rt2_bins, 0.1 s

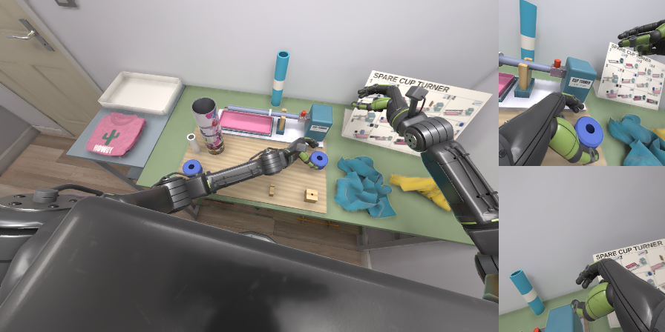R 616 -210 991, 44 71 -55, 89 -41 19, 29, tips 15 25 125, 24 68 126, 6 69 125, -10 41 66, -21 39 59. L 490 -134 818, 12 -82 -56, -99 -14 0, 80, tips 15 1 124, 24 -94 125, 6 -94 125, -10 -40 66, -21 -39 60. Base. Head 14 62. Camera 85 14 1399, 46 12 -88, 25 -97 0

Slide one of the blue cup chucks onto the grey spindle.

0 128 128 128 128 128 128 178 128 128 128 128 128 128 128 128 128 128 128 128 128 128 128 128 124 122 128 128 128 43 128 128 128 128 128 128 128 128 128 128 128 128 128 128 128 128 128 128 128 128
